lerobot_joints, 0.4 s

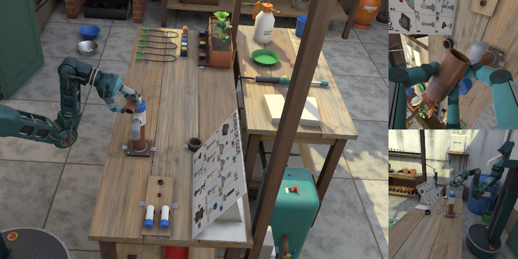R joints -43 44 130 -41 -101 -155, 508 261 319, 57 25 -78, -82 26 -52, 30, tips 0 -30 152, 17 10 150, -17 10 149. Torso joints 572. Base. Camera 813 -929 1253, -4 76 -65, 99 11 7
{"j1.pos": -43.1, "j2.pos": 44.1, "j3.pos": 129.8, "j4.pos": -40.8, "j5.pos": -100.9, "j6.pos": -154.7, "grip.pos": 20, "thumb_x.pos": 0.0, "thumb_y.pos": -30.4, "thumb_z.pos": 151.9, "index_x.pos": 17.2, "index_y.pos": 10.0, "index_z.pos": 149.6, "middle_x.pos": -17.1, "middle_y.pos": 9.9, "middle_z.pos": 149.4, "t1.pos": 572.5, "forward.pos": 0.0, "left.pos": 0.0, "turn_left.pos": 0.0}

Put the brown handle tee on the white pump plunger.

{"j1.pos": -53.2, "j2.pos": 50.9, "j3.pos": 110.7, "j4.pos": -45.1, "j5.pos": -92.6, "j6.pos": -163.0, "grip.pos": 10, "thumb_x.pos": 0.0, "thumb_y.pos": 13.5, "thumb_z.pos": 124.1, "index_x.pos": -19.8, "index_y.pos": -14.1, "index_z.pos": 115.6, "middle_x.pos": 19.9, "middle_y.pos": -13.1, "middle_z.pos": 116.3, "t1.pos": 572.4, "forward.pos": 0.0, "left.pos": 0.0, "turn_left.pos": 0.0}
